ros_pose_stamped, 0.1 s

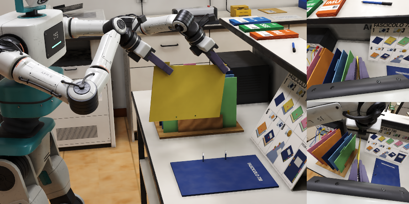R 541 28 305, 62 41 -67, 52 -85 -4, 4. L 733 146 276, 53 36 -77, 52 -85 -4, 10. Base. Camera 745 -1694 786, -14 93 -33, 99 14 -4
right_pose: {position: {x: 0.5406, y: 0.0277, z: 0.3045}, orientation: {x: -0.881, y: -0.238, z: -0.387, w: 0.128}}
right_gripper: {position: 0.0037}
left_pose: {position: {x: 0.7327, y: 0.1459, z: 0.2759}, orientation: {x: -0.908, y: -0.248, z: -0.319, w: 0.109}}
left_gripper: {position: 0.0096}
base: {forward: 0.0000, left: 0.0000, turn_left: 0.000}

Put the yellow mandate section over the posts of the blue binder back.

right_pose: {position: {x: 0.5407, y: 0.0277, z: 0.3056}, orientation: {x: -0.881, y: -0.237, z: -0.388, w: 0.129}}
right_gripper: {position: 0.0002}
left_pose: {position: {x: 0.7328, y: 0.1456, z: 0.2761}, orientation: {x: -0.908, y: -0.248, z: -0.320, w: 0.108}}
left_gripper: {position: 0.0236}
base: {forward: -0.0001, left: 0.0000, turn_left: 0.000}
